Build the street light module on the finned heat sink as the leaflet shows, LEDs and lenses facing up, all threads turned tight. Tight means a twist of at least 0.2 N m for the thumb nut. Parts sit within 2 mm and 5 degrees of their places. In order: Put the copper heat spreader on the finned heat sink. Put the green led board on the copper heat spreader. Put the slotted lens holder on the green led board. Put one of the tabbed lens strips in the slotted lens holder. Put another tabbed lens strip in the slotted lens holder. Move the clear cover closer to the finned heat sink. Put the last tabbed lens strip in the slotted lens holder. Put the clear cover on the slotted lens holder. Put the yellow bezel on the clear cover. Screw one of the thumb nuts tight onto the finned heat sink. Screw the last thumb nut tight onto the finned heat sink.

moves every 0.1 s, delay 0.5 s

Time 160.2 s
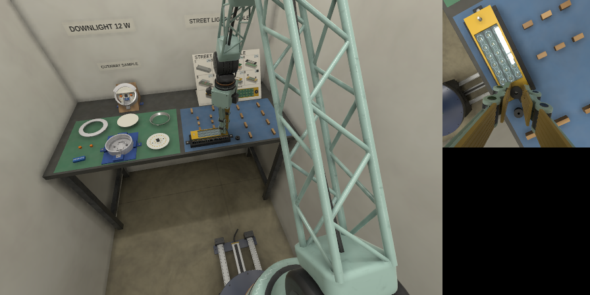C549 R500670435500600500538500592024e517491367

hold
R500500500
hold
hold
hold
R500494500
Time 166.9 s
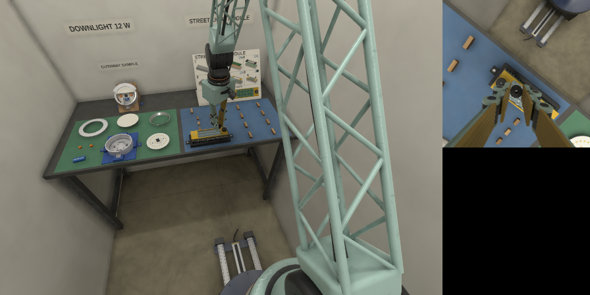C549 R492658428498600505436503423025e513480355

R485500498500466499500
R485500498500467498500
R485500498500467499500
R485501497500466499500
R486502497500466499500
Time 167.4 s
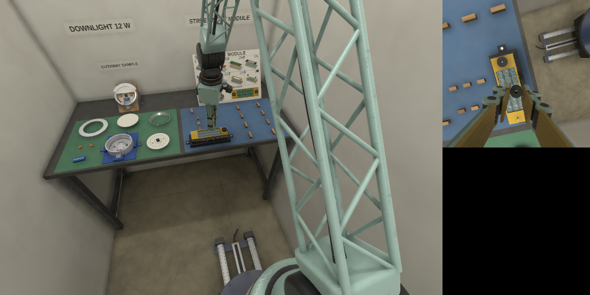C549 R484657427498600505494505400025e509480354

R486502497501466499500
R486501498501466499500
R486502498500467499500
R486503498499467499500
R486504498500466499500
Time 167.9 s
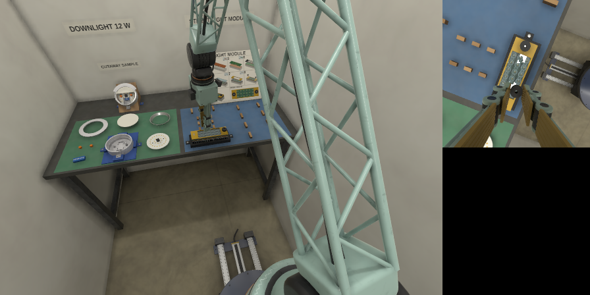C549 R476658425498600504555504416025e504481353

R487505498500466500500
R488507498500467500500
R490508498499470499500
R492509498499477499500
R494511499498484499500
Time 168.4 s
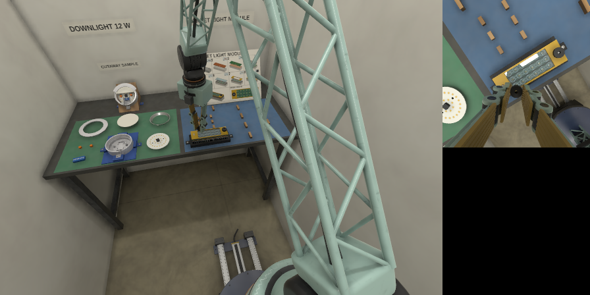C549 R468659424499600503594502465025e499483353

R497511500499491500500
R499510500
R501506500
hold
hold
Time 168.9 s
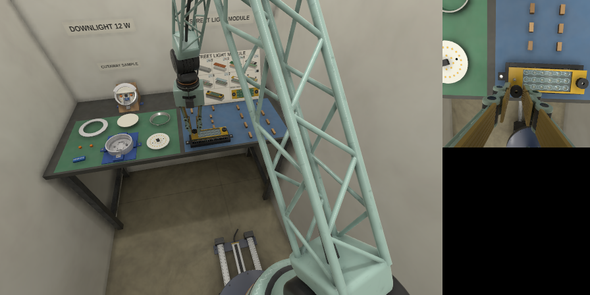C549 R463663423500600501599500517025e495487356

hold
hold
R500500500499500499500
R499500502
R498500504
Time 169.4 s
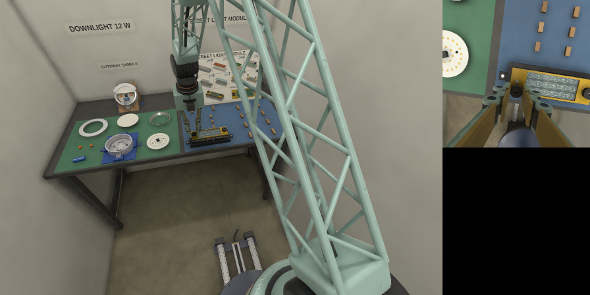C549 R462667423499600501598500522025e494489357

R498500506
R499500506
R499500506
R499500505
R499501504
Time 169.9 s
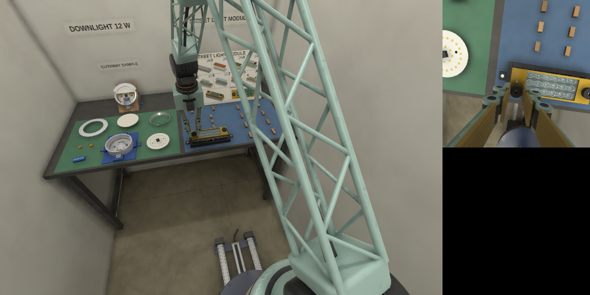C549 R462667424500600500598500522025e494490358

R499502503
R500503501
R500505500
R500506500
R500506500
